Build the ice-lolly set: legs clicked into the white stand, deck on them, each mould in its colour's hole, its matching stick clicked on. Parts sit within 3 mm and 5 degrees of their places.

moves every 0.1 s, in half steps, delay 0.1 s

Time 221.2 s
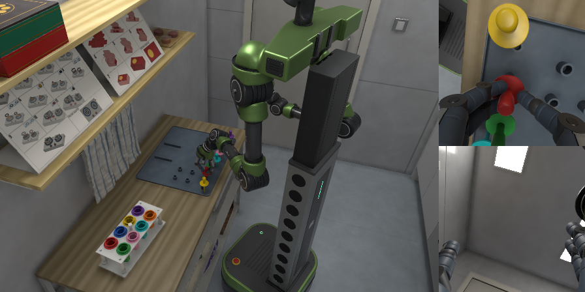C540 R554695645485402513576481438126t500425646i512574647m488574647e642735574 L483820590500600500402500520011t500515646i512486647m488487647e535753508

L502500498t500500499i500500499m500505500
Lm500506500
Li500498500m500505500
Lt500498499i500501500m500501499
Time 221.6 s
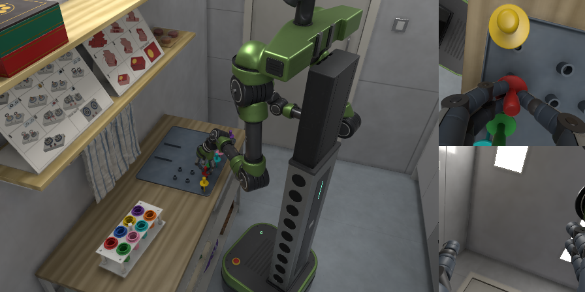C540 R554695645485402513576481438126t500425646i512574647m488574647e642735574 L484820589500600500402500520007t500515645i512487646m488492647e535753507

Lt500497499i500502500m500500499
hold
hold
L500476500
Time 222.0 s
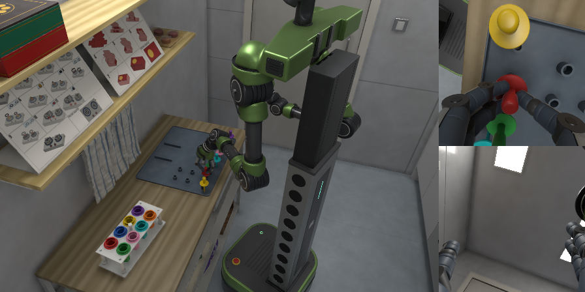C540 R554695645485402513576481438126t500425646i512574647m488574647e642735574 L484820589500600500402500520005t500512645i512488646m488493646e535753507

L498448498
L493414491500498500500
L484396480500494500500
L466394460500486500500
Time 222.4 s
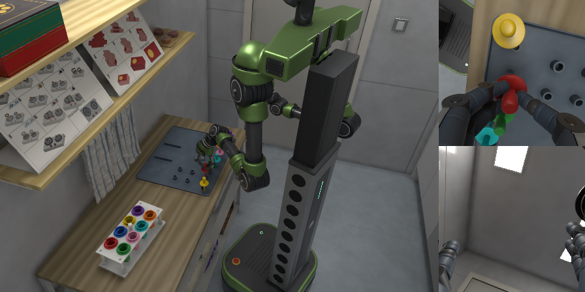C540 R554695645485402513576481438126t500425646i512574647m488574647e642735574 L483810589500600500402500519005t500512645i512488646m488493646e535753507

L449408438500480500500
L433432418498472498500
L425454405498470498500
L419470400498466500500
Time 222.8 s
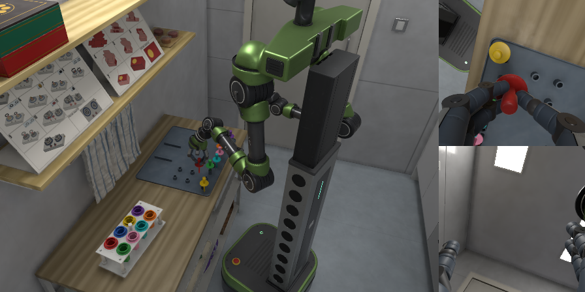C540 R554695645485402513576481438126t500425646i512574647m488574647e642735574 L472795576501600500400501504005t500512645i512488646m488493646e540753507

L417480398498466502500
L417486398498466502500
L415488397498466502500
L416488395498466502500
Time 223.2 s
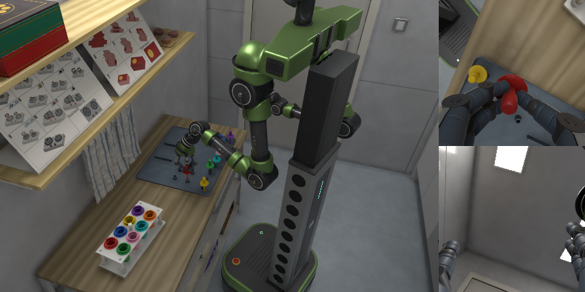C540 R554695645485402513576481438126t500425646i512574647m488574647e642735574 L460792561501600500401501487005t500512645i512488646m488493646e544753510

L416486395498466500500
L416486395498466500500
L413486397498466500500
L413488397498466502500
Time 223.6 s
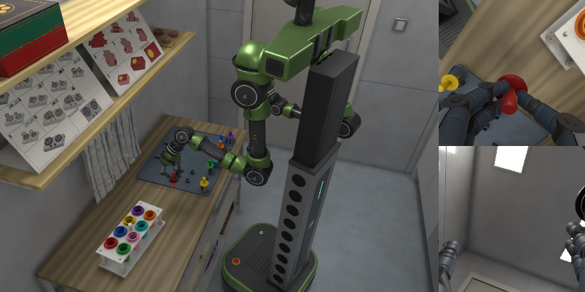C540 R554695645485402513576481438126t500425646i512574647m488574647e642735574 L446789543502600500405502467005t500512645i512488646m488493646e541754518

L414488395496466502500
L416488395496466502500
L416486395496466502500
L415486397498466502500
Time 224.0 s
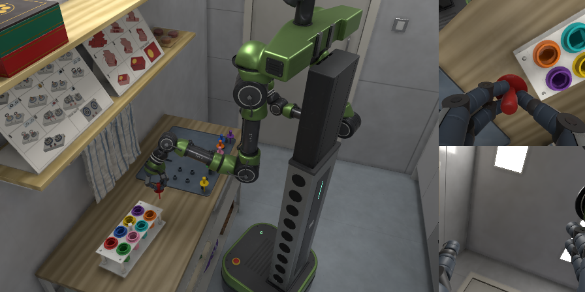C540 R554695645485402513576481438126t500425646i512574647m488574647e642735574 L431787525502600499414501449005t500512645i512488646m488493646e530755524

L415486397498466502500
L415486397498466500500
L416484395498466500500
L416484395498466500500
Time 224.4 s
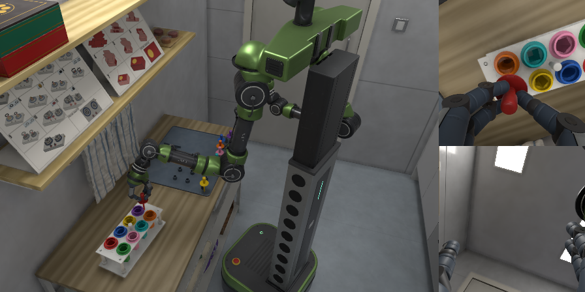C540 R553695645485402513576481438126t500425646i512574647m488574647e642735574 L415785505502600499428501431005t500512645i512488646m488493646e509753523

L418484396498466502500
L417486398496466502500
L419488398496466502500
L421498400498468502500
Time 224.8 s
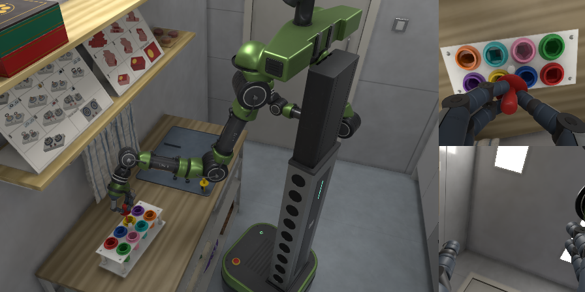C540 R553695645485402512576481438126t500425646i512574647m488574647e642735574 L402783490502600499441500419005t500512645i512488646m488493646e496749519

L427508405498470502500
L442524427498476502500
L463534451498484502500
L482530478498492502500
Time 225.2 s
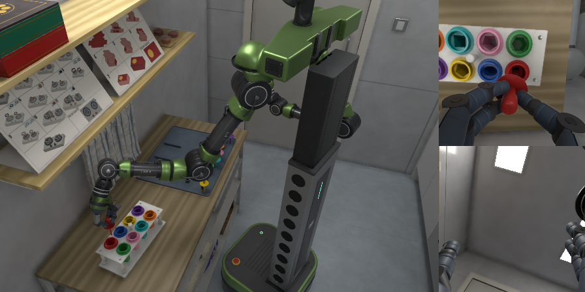C540 R553695645485402512576481438126t500425646i512574647m488574647e642735574 L389786474503600498456500410005t500512645i512488646m488493646e479740512

hold
hold
hold
hold
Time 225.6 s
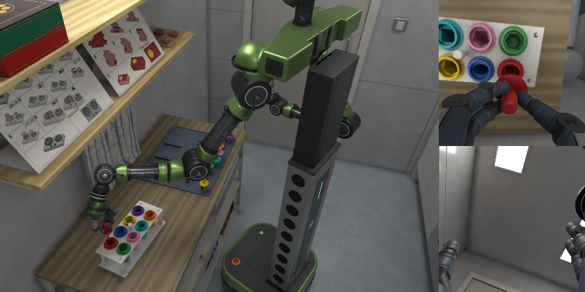C540 R553695645485402513576481438126t500425646i512574647m488574647e642735574 L388789472502600498457499410005t500512645i512488646m488493646e478740511

hold
hold
L504496500
hold
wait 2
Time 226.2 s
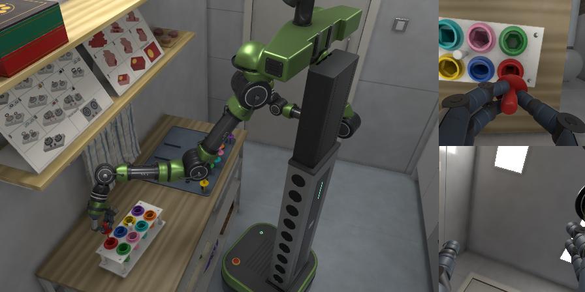C540 R553695645485402513576481438126t500425646i512574647m488574647e642735574 L388788472502600498457499410005t500512645i512488646m488493646e478740511

L504506498506498497500
L504516498509498495500
L504536496509498495500
L504556498504500496500
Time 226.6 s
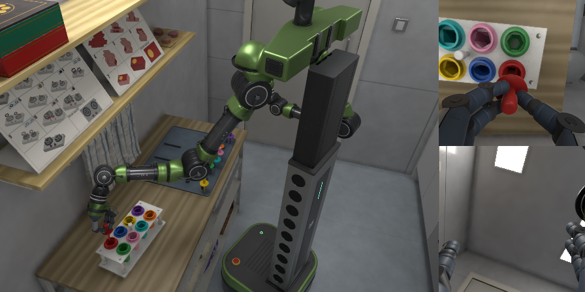C540 R553695645485402513576481438126t500425646i512574647m488574647e642735574 L389790472504600501458502409005t500512645i512488646m488493646e477739510

L502572500
L502576502
L504564502
L504550502
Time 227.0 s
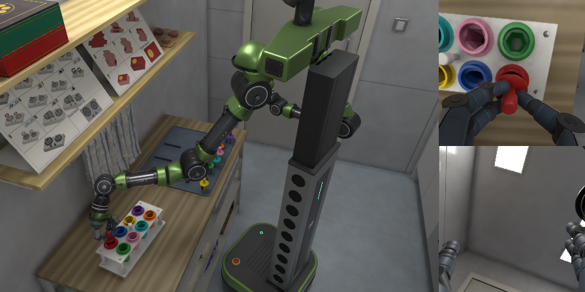C540 R553695645485402513576481438126t500425646i512574647m488574647e642735574 L389802472505600502458504409005t500512645i512488646m488493646e476739510

L506538503
L508534503
L510532503
L513540506
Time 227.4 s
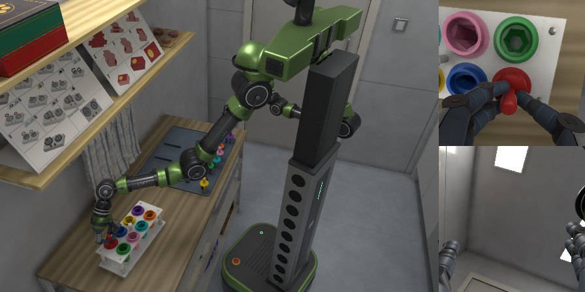C540 R554695645485402513576481438126t500425646i512574647m488574647e642735574 L389807472504600501458503409004t500512644i512489646m488492646e476738510

L511542505
L512542503
hold
hold
L508518503
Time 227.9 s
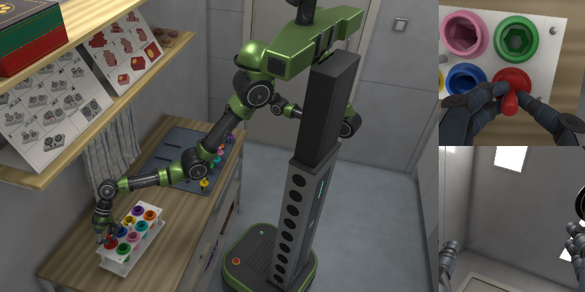C540 R555695645486402513576481438126t500425646i512574647m488574647e642735574 L389808472502600501458502409004t500512644i512489646m488493645e476738510

L504498500
L502494500
Lt500501500i500499500m500499500
Lt500503500i500498500m500498500
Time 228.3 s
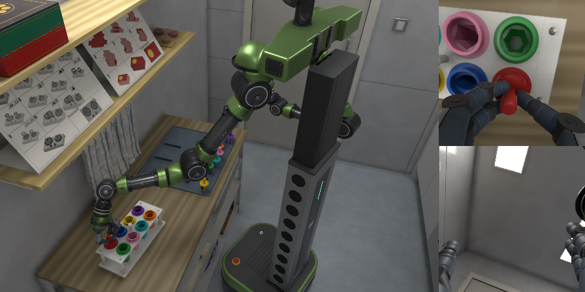C540 R553695645485402512576481438126t500425646i512574647m488574647e642735574 L389807472505600502458504409004t500512644i512488646m488493646e476739510

Lt500505500i500496500m500496500
Lt500505500i500496500m500495500
Li500496500m500492500
Lt500503501i500496500m500492501
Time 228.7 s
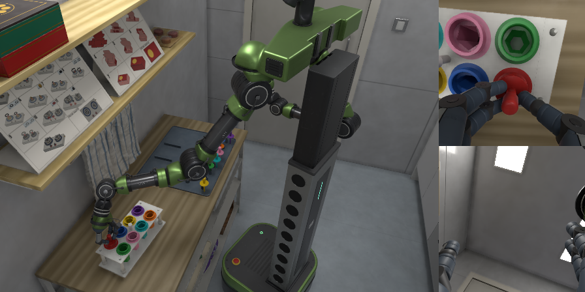C540 R553695645485402513576481438126t500425646i512574647m488574647e642735574 L389807472505600502458504409013t500517644i512484646m488488646e476738510

Lt500503501
hold
Lt500502501m500498500
L504496502
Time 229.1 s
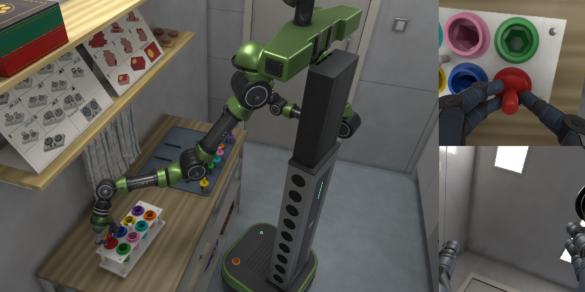C540 R553695645485402513576481438126t500425646i512574647m488574647e642735574 L389807472505600502458504409020t500519645i512482646m488482646e476738510

hold
L502494502
L502488500
L502466500
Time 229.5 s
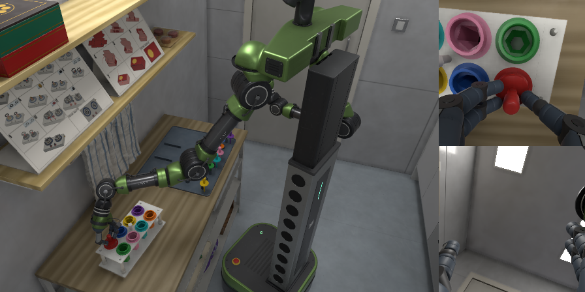C540 R553695645485402513576481438126t500425646i512574647m488574647e642735574 L389807473505600502458504409021t500520645i512482646m488481646e476739510

L504442502t500503500i500496500m500497500
L511420509500502500500
L522412521500506500500i500497500
L545430544502514500500
